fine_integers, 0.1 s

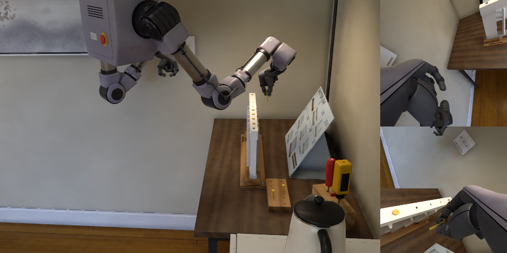R 569 -193 296, 20 6 -98, 12 99 9, 0, tips 15 40 125, 21 53 126, 5 44 65, -12 42 58, -28 40 52. L 370 286 306, -12 5 -99, -99 0 12, 9, tips 15 -29 108, 22 -63 109, 5 -43 74, -11 -40 66, -27 -37 60. Base. Camera -700 -1418 853, 53 76 -37, 81 -59 -3
56922,-19259,29642,1970,29385,1137,0,1454,3953,12475,2096,5349,12594,500,4445,6460,-1164,4180,5757,-2762,3967,5201,36988,28560,30635,21764,-21833,-1904,894,1541,-2929,10779,2236,-6314,10929,500,-4332,7378,-1130,-4007,6599,-2700,-3742,5950,0,0,0

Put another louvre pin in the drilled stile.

56922,-19288,29620,1965,29375,1145,0,1696,4755,12246,2050,4644,12316,500,4453,6461,-1148,4144,5789,-2731,3935,5226,37000,28570,30645,21764,-21833,-1901,905,1543,-2935,10778,2232,-6320,10925,500,-4348,7311,-1136,-4009,6532,-2726,-3733,5894,-151,152,0
